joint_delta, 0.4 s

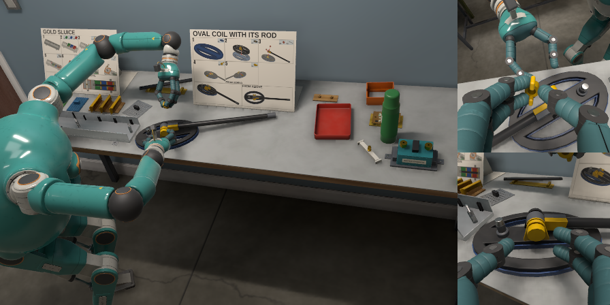R joints 116 62 -97 118 -39 0 -146, 472 86 74, 12 92 -37, 99 -13 1, 45, tips 0 -32 145, 12 31 147, -12 31 146. L joints 112 73 -69 80 -36 89 173, 522 156 163, -34 -67 -66, -79 59 -20, 8, tips 0 13 145, 12 -11 146, -12 -12 146. Torso joints 334. Base. Camera 635 -1314 1234, 4 72 -69, 97 -20 -16

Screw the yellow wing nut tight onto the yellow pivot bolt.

R512490488497521489485499t500500500i500500499m500500500 L468569415529627431503492t500493498i500505498m500506498 T497 B500500500
